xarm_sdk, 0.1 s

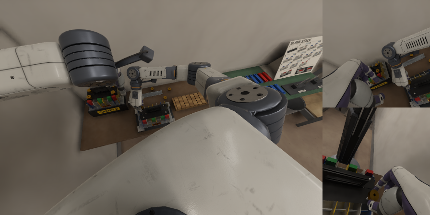R 446 -143 125, -2 -3 -100, -72 69 -1, 12, tips 16 27 124, 15 63 126, 7 45 63, -10 43 56, -22 42 51. L 392 -81 418, 0 0 -100, -97 24 0, 15, tips 15 -26 124, 15 -68 126, 7 -44 74, -10 -40 66, -22 -39 59. Base. Head -38 61. Camera 102 -40 733, 38 -30 -87, -61 -79 0
right.set_servo_cartesian([445.7, -143.2, 125.2, -179.7, -2.1, -134.0])
right.set_gripper_position(103)
right.move_thumb(15.8, 27.0, 124.1)
right.move_index(15.2, 62.5, 125.6)
right.move_middle(6.7, 44.6, 62.5)
right.move_ring(-10.4, 43.0, 55.8)
right.move_little(-22.0, 41.8, 51.0)
left.set_servo_cartesian([391.9, -81.4, 417.9, -179.8, 0.0, -103.7])
left.set_gripper_position(136)
left.move_thumb(14.6, -25.7, 124.2)
left.move_index(15.3, -68.4, 125.6)
left.move_middle(6.5, -43.7, 74.3)
left.move_ring(-9.7, -39.9, 65.8)
left.move_little(-21.5, -39.0, 59.3)
base.move(0.0, 0.0, 0.0)
head.move(-37.7, 61.0)

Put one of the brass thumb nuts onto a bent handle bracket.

right.set_servo_cartesian([446.0, -142.5, 121.7, -180.1, -1.6, -134.0])
right.set_gripper_position(0)
right.move_thumb(15.8, 38.8, 121.5)
right.move_index(16.9, 50.6, 122.1)
right.move_middle(6.6, 44.8, 63.2)
right.move_ring(-10.6, 43.3, 55.6)
right.move_little(-21.4, 41.2, 51.1)
left.set_servo_cartesian([391.8, -81.4, 417.9, -179.8, 0.0, -103.7])
left.move_thumb(14.8, -25.9, 124.3)
left.move_index(15.2, -67.4, 125.5)
left.move_middle(6.4, -43.3, 73.8)
left.move_ring(-9.8, -39.9, 65.7)
left.move_little(-21.4, -39.0, 59.4)
